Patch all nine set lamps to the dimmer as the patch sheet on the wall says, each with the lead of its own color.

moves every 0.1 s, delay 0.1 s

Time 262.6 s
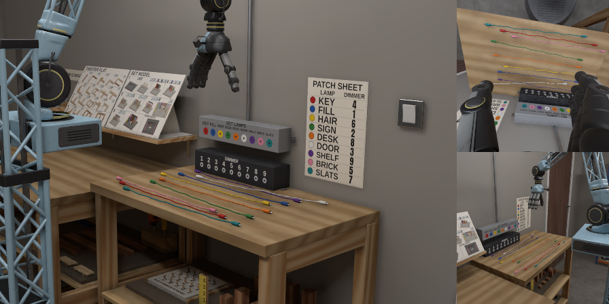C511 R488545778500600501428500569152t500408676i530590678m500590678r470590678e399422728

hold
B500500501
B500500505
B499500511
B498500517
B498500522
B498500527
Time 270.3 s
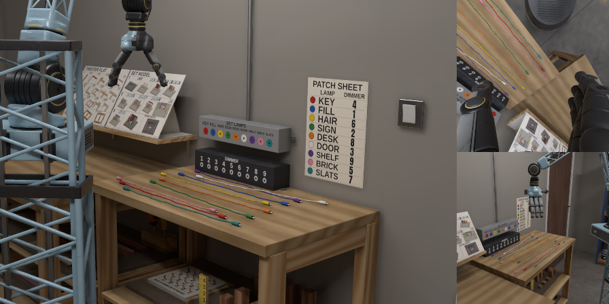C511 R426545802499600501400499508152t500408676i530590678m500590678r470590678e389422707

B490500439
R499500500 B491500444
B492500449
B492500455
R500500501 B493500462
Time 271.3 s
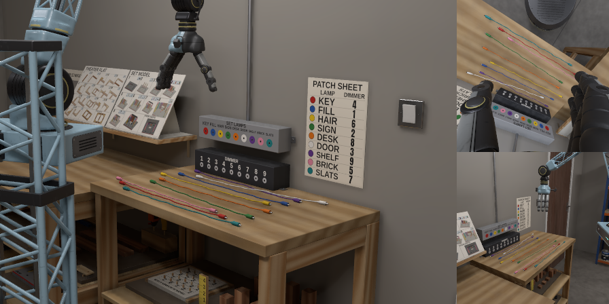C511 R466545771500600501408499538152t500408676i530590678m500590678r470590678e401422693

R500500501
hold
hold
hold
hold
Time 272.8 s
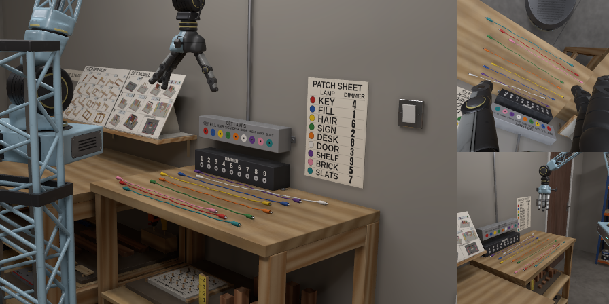C511 R466545771500600501408500538152t500407676i530621660m500590678r470621660e401422693

R500505514501495500500t500506500m500494500
R499509528503489500500t500509500m500491500
R498514542504484501500t500510500m500490500
R496517551504481501500t500510499m500490499
R495518555505480501500t500508499m500490499
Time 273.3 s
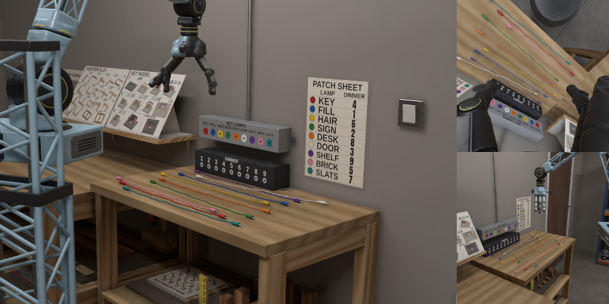C511 R465550785498600504402498521137t500418676i530622659m500579679r470622659e406425699

R494518556506480501500t500507500m500490500
R493518555506480502500t500506500m500490500
R492518556505480502500t500507500m500490500
R492518556505480502500t500507500m500489500
R490518555505480503500t500508500m500489500
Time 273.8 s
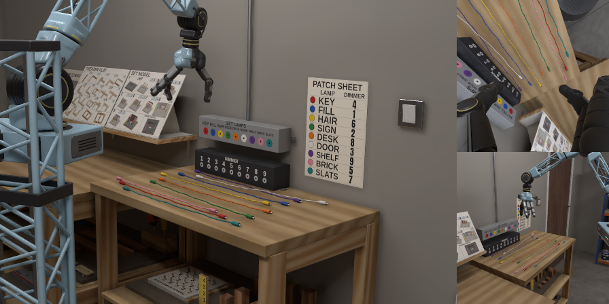C511 R462560816492599511402494482110t500429676i530622659m500562678r470622659e420436716

R490517555505480503500t500508500m500489500
R489517555505480503500t500509499m500489499
R488518554504481503500t500509499m500489494
R488516550504483503500t500509500m500488489
R490513540503486503500t500509500m500489485
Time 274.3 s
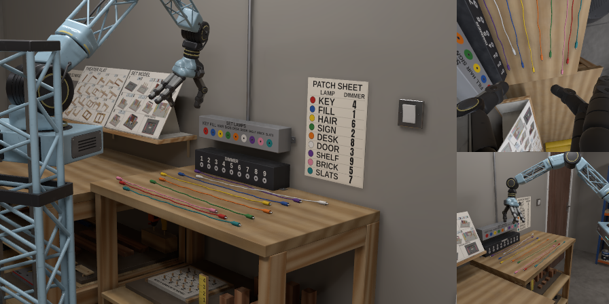C511 R457569845482598512415491447080t500440676i530622659m500544674r470622659e432455735

R493509527502491502500t500509500m500490488
R496503513502496501500t500510496m500491493
R499500503t500510492m500490498
R501499499501500500500t500511487m500494500
Rt500510486m500495500
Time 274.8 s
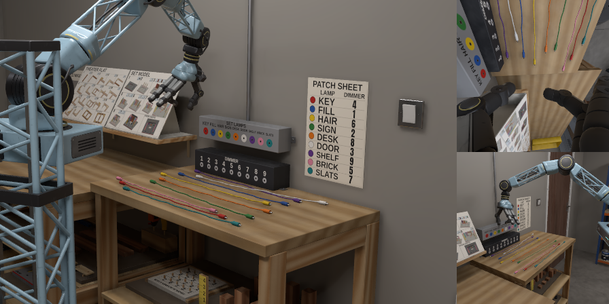C511 R454572855478597512423490437046t500458668i530622659m500527660r470622659e436467744

Rt500510490m500495500
Rt500509495
Rt500507499
Rt500506500
Rt500505500
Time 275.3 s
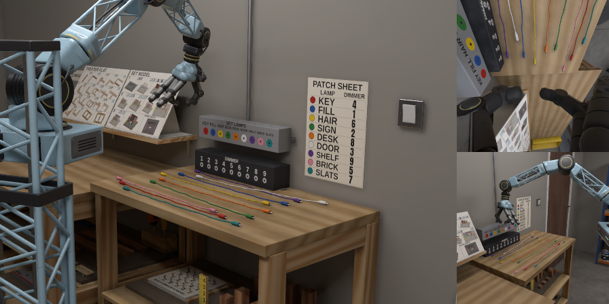C511 R454572855478597513423491437028t500471658i530622659m500522660r470622659e436466744

R500501500t500502499m500498499
R500505500t500506497i500500499m500490495r500500499e497505501
R500511500t500501500i500503498m500501500r500502498e497510501
R500516500t500501500i500503497m500499500e499516500
R499519500t500501501i500504497m500505502r500503497e500519500
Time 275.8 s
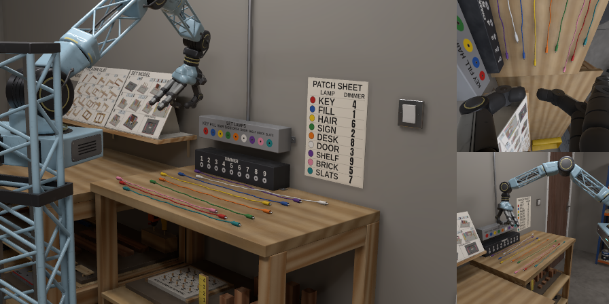C511 R454577855478597513423491437021t500475657i530621660m500519659r470620661e436470744

R500523500t500501501i500504496r500505496e500522500
R500525500i500503497e501523501
R500525500e501522501
R500520500r500504496e500520500
R499519500e500520500
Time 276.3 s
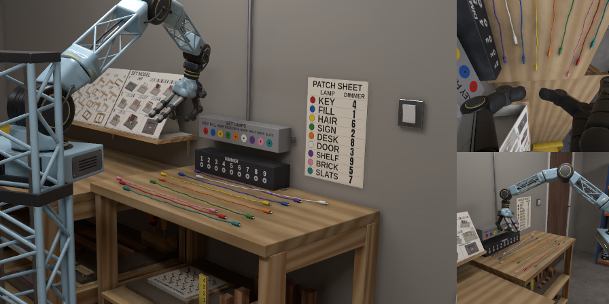C511 R454590855478597512423491437023t500476658i530624657m500521660r470623659e436482744

R499520500e500520500
R500520500r500504496e500520500
R500520500e500520500
R500519499e500520500
R500520500e500520500
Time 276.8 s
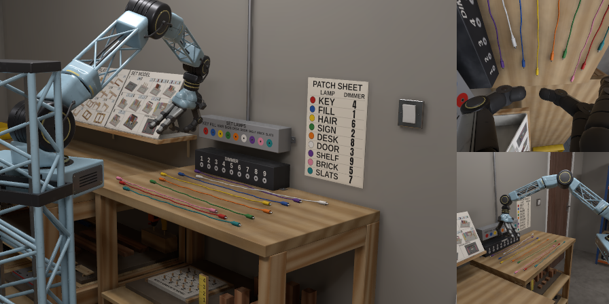C511 R454601855478597512423491437023t500476658i530625657m500521660r470622660e436493744

R500520500e500520500
R500520500e500520500
R500519500e500520500
R500519500e500520500
R500520500e500520500
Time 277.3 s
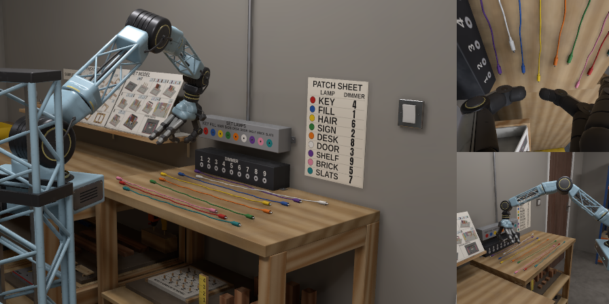C511 R454611855478597513423491437023t500476658i530625657m500521660r470622660e436504744

R500520499e500520500
R500520499e500520500
R500520500e500521500
R500520500e500521500
R500521500e500521500
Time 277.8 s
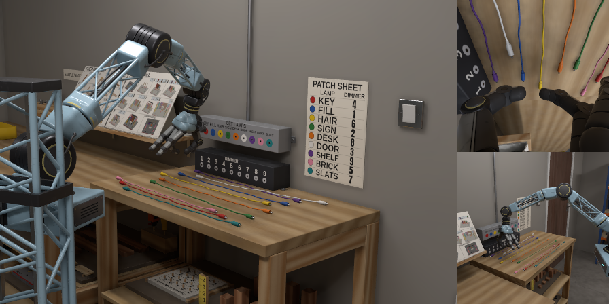C511 R454623855478597512423491437023t500476658i530625657m500521660r470622660e436515744

R500519500e500520500
R500515500e499519499
R500510500e499514499
R500505500e499507500
Re500502500
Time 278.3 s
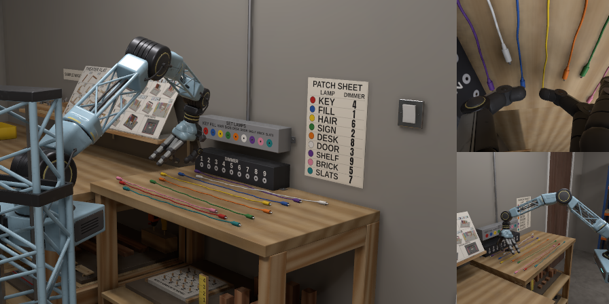C511 R454630855478597513423491437023t500476658i530625657m500521660r470622660e435524744

hold
hold
R499502501
R498509509500498499500
R497517518501497499500
R496524523501496499500
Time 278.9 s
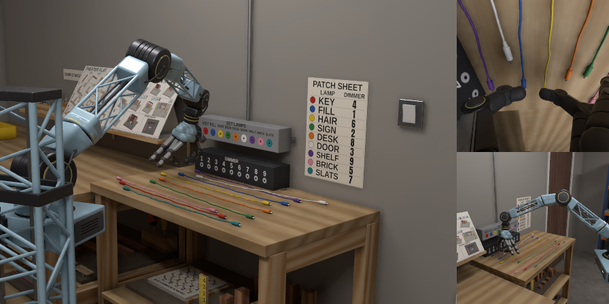C511 R454633859478597512424491436023t500476658i530625657m500521660r470622659e436528747

R497525520501497499500
R498522512
R499518504
R500513500
R500510500
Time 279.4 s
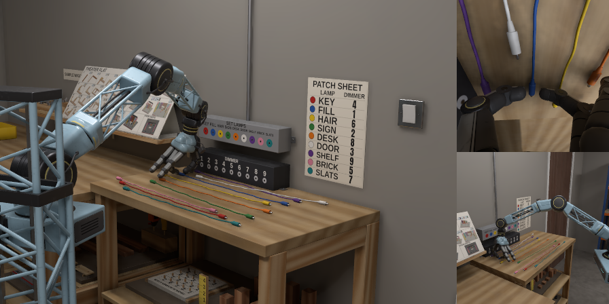C511 R453644865479597512426492433022t500476657i530625657m500521660r470622659e436536753

R500506500500499500500
hold
Rt500499502
hold
hold
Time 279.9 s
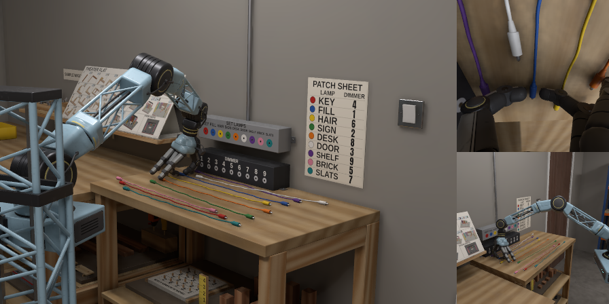C511 R453644865479597513426493433021t500477656i530626656m500521660r470622659e436536754

Rt500498503i500498502
hold
Rt500498504
R499505499
R500505497t500497504
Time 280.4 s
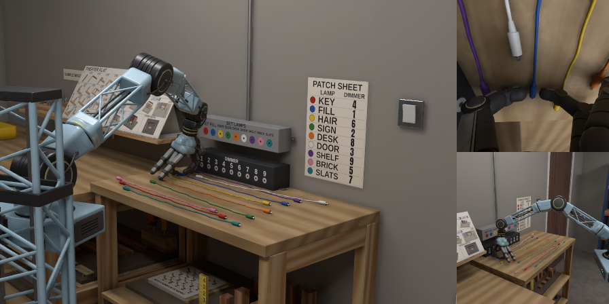C511 R453644865479597513426493433021t500477657i530625656m500521660r470622659e436536753

R500505496i500498502
R500506496
hold
Rt500498503i500498502
Ri500497502
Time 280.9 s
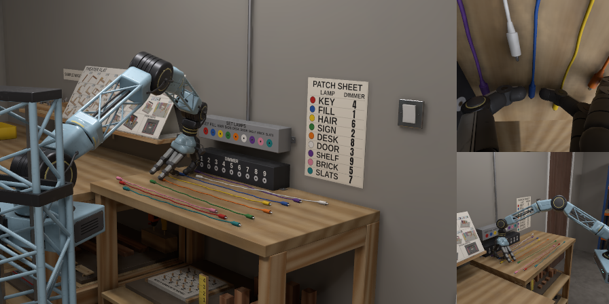C511 R453644865480597513426494432022t500476658i530624657m500521660r470622659e436535753

R501506498
R500504499i500500499
R500503499i500501499
hold
Ri500501499
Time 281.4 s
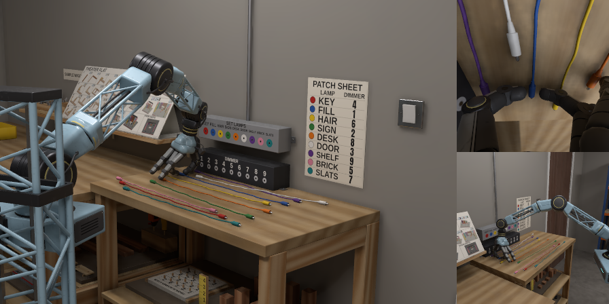C511 R453644865479597513426493433022t500476659i530624657m500521660r470622659e436536753

R499504499i500501499
Rt500498502
Rt500501500m500498500r500503497
Rt500505500m500496501
Rt500505499
R498503499m500495500
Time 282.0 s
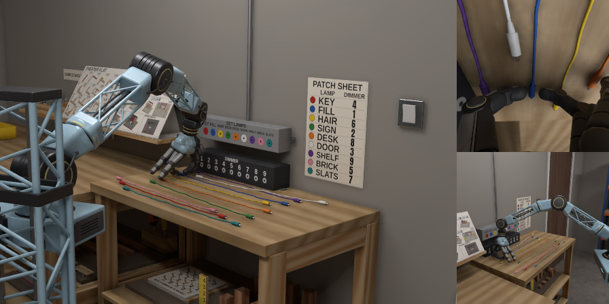C511 R453644865479597513426493433018t500478658i530624657m500519660r470621660e437536753

Rt500503500m500495500
Rm500495500
Rt500503501m500495500
Rt500503501m500495500
Rt500504498i500499502m500491495r500503498
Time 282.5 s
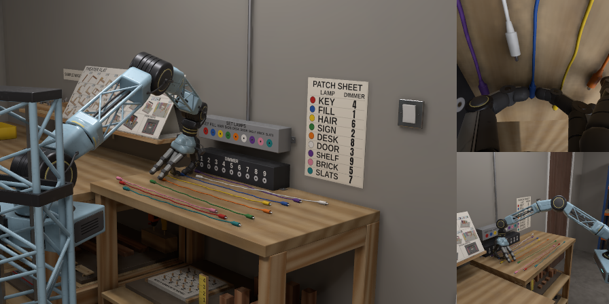C511 R453644865479597513426493433008t500482658i530624657m500513661r470621660e436536753

R500502499t500512492i500496504m500478484r500499500
Rt500520486i500493506m500468473r500495504
Rt500521486i500493506m500467473r500492506
Rt500522485i500492506m500465472r500492506
Ri500492506r500492506
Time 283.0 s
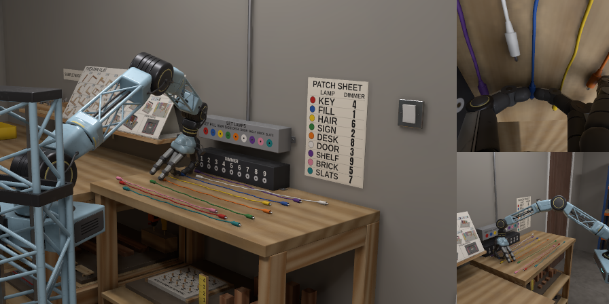C511 R452644865479597512426492433005t500484657i530621660m500512659r470616664e437536753

R501502500t500522485i500492506r500492505
Ri500492506r500492505
Rr500492505
Ri500492505r500492505
Ri500492505r500493504
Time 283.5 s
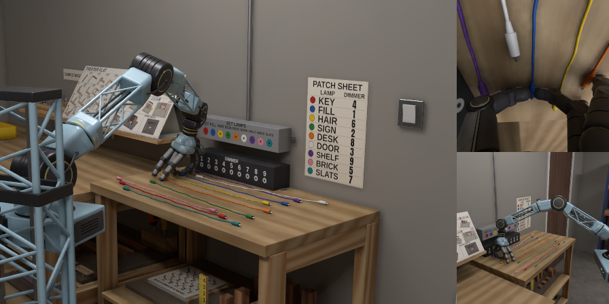C511 R453644865479597512426492433004t500484657i530614666m500511660r470604672e437536753

hold
Ri500492505
Rt500520486i500494504m500468475r500498501
Rt500510495i500497502m500483491r500499500
Rt500499500i500501500m500499500r500501500
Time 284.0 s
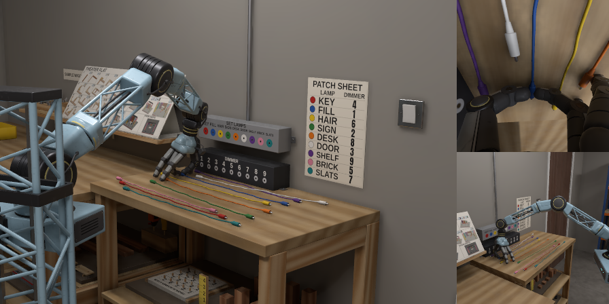C511 R453644865478597511426491433004t500484657i530613666m500511660r470598675e437537754

Rm500501500
Rt500499500i500499500
Rt500499500i500498501
Rt500497500m500501499
Rt500493501i500500499m500506500r500504497
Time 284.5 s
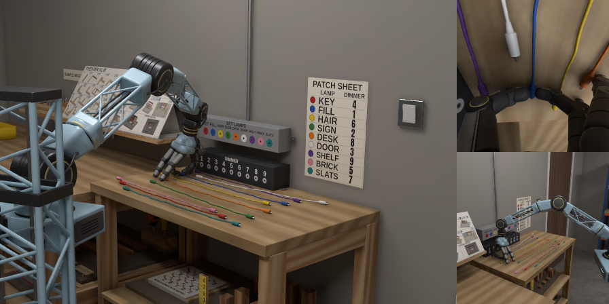C511 R453644865479597512426492433008t500482656i530615665m500514660r470599675e437536753

Rt500489502i500505496m500510500r500511493
R500501500t500489502i500506495r500514491
Rt500490502i500509493m500504500r500516489
Ri500506495r500514489
Rt500494503m500499500r500510492
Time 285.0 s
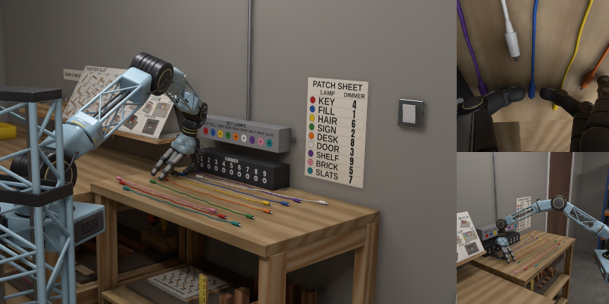C511 R453644865479597512426493433026t500473656i530623658m500523660r470618663e437536753

R502501498t500496503r500506495
R504502496t500497503r500503497
Rt500498503r500502498
R502503497t500499503
Rt500500503
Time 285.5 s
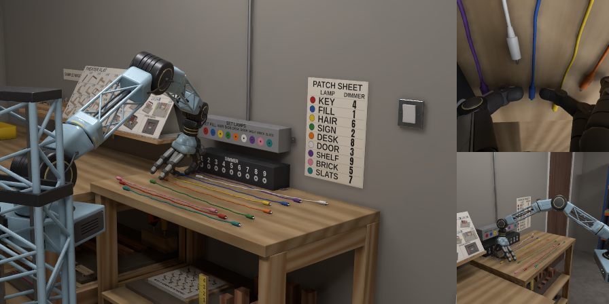C511 R453644864479597513426493433027t500471658i530624657m500522660r470624657e437535752

hold
Rt500500501m500499500
Rt500504500m500496500
Rt500505500m500495500
Rt500505500m500495500
R499503499t500504500m500495500
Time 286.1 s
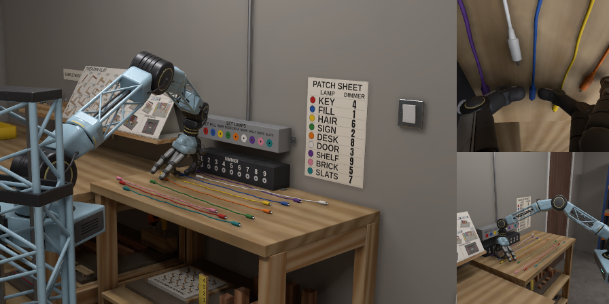C511 R454644864479597513426493433018t500476658i530624657m500517660r470624657e437535752

Rt500504500m500495500
R498503500m500495500
Rt500504501m500495500
Rt500504501m500495500
R498502499t500500501m500498499
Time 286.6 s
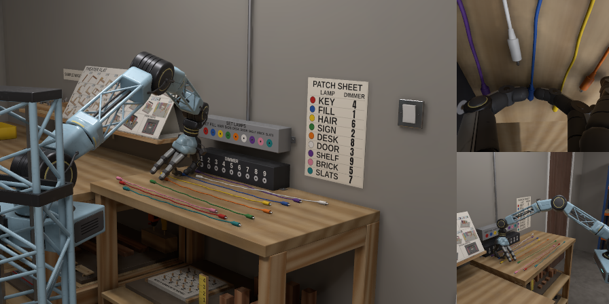C511 R454644864479597513426493433007t500481658i530624657m500511661r470624657e437535752

Rt500508495i500497503m500484489r500496504
Rt500517489i500494505m500472478r500493506
Rt500522486i500493506m500467473r500493506
R499502499i500492506r500492506
Rt500523485i500492506m500465472r500492506
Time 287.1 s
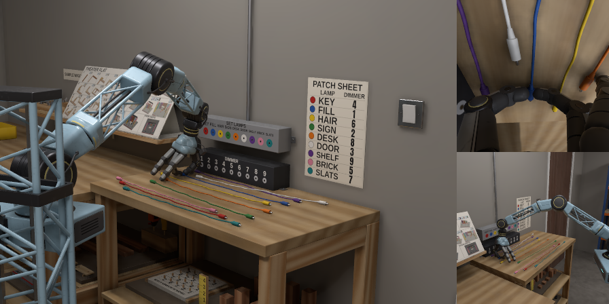C511 R454644864479597513426493433005t500482657i530618662m500510659r470618663e437535752

Ri500492506r500492506
Ri500492505r500492505
Ri500492505r500492505
Ri500492505r500492505
R500503500i500492505r500492505
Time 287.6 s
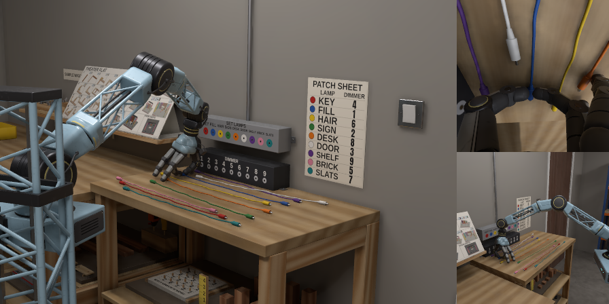C511 R454644864479597512426492433004t500482658i530612666m500509660r470605672e437536753

hold
hold
Ri500510492r500513492
Ri500519484r500520486
Rr500519487
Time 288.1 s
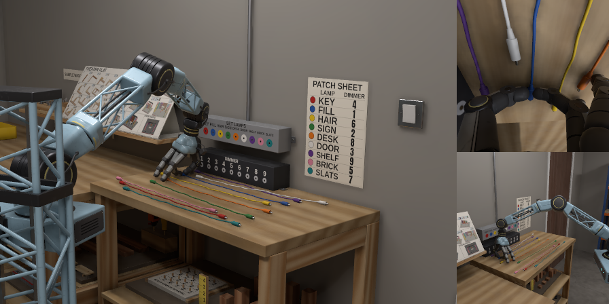C511 R454644864479597512426492433004t500482657i530620660m500509660r470610668e437536753

Ri500511490r500516487
Rt500523484i500502499
Ri500498502m500465470
Ri500496504
Ri500498502
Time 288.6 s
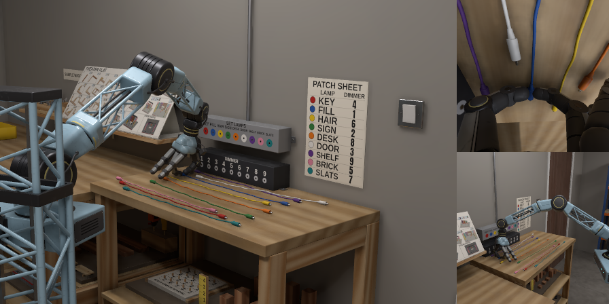C511 R454644864479597512426493433004t500482657i530626656m500509660r470623658e437536752

hold
hold
R500491499
R500479500500501500500
R499464500499507501500
R499459501497514503500
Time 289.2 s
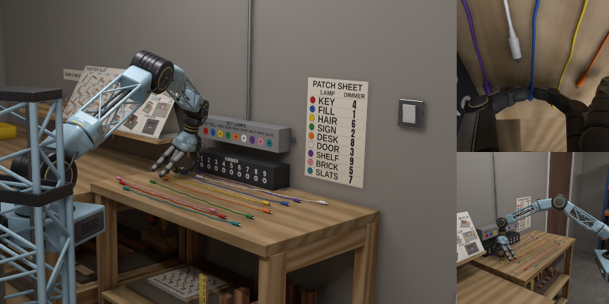C511 R454638864479597513425492434004t500482658i530625656m500509660r470623658e436532751

R500470503495524506500
R500487504494532508500
R500495503494536509500
R500494502495537510500
R500494502497536511500
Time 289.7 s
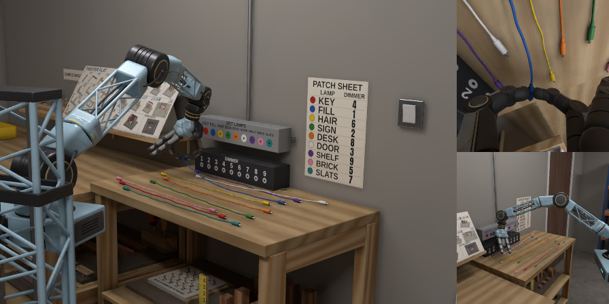C511 R453627865474595517404477483004t500482658i530625656m500509660r470623658e433528750

R500496503499536511500e496486491
R501495503501536511500
R501496503503535510500
R505506506504534510500
R508516510505532509500
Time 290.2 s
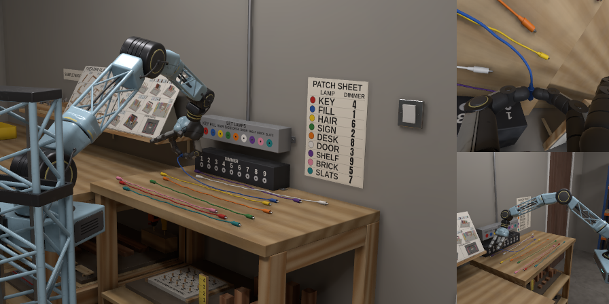C511 R454625868472589536421458545004t500482658i530625656m500509660r470623658e431520744

R512524514504523506500
R514526515503514503500
R513519514502507501500
R511509510
R507501506
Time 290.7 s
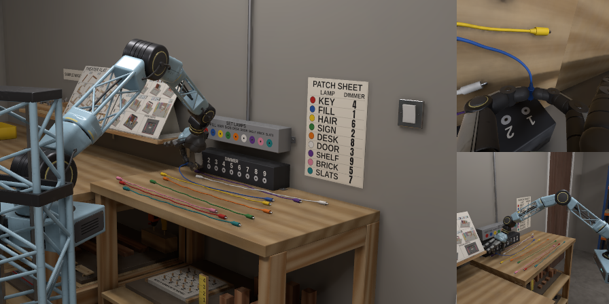C511 R460635874479585548443449564004t500482658i530625656m500509660r470623658e434525746

R503501503501500500500
hold
hold
R500500500
hold
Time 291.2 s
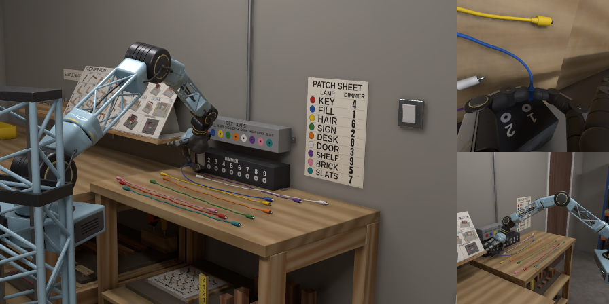C511 R462635876479584549443448564004t500482658i530625656m500509660r470623658e435527747

R501500500
R506502502500501499500
R511504505501501498500
R511503506
R510501506
R507500505
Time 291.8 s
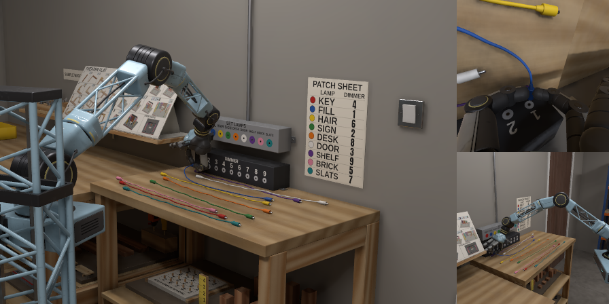C511 R466636878481584550443449564004t500482658i530625656m500509660r470623658e436529748

R506501506
R506500506
R506500505
R507499506
R508499506
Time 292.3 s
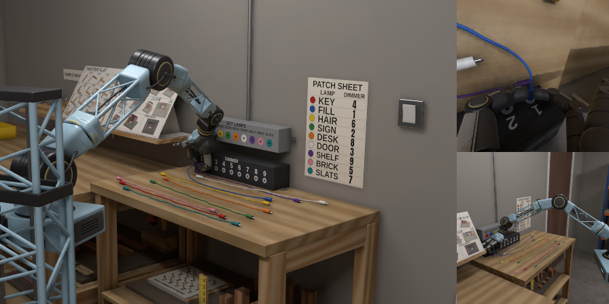C511 R469637880480584550442449564004t500482658i530625656m500509660r470623658e437533751

R507499505
hold
R504498502
R503498502
R503498501
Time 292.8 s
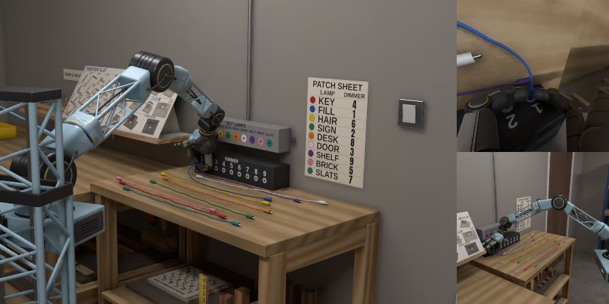C511 R470637881480584550443449564004t500482658i530625656m500509660r470623658e437534751

R502498500
hold
hold
R502498501t500512493i500501499m500480487r500502498
Rt500499500i500501500m500499500r500501500
Ri500501500m500501500
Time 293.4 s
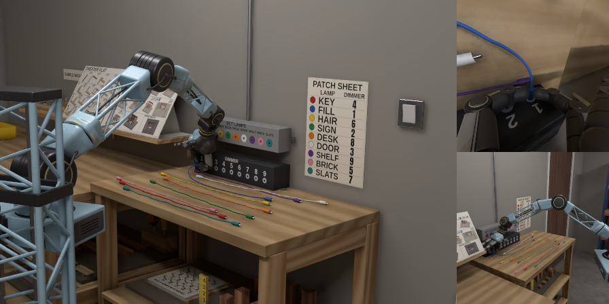C511 R470637881480584550442449564004t500482658i530625657m500509661r470623659e437534751

R501499500t500499500
R499501500t500499500m500501500r500498502
Rt500498500i500501499m500501500
Rt500494500m500505500
Rt500491500m500512499r500502498
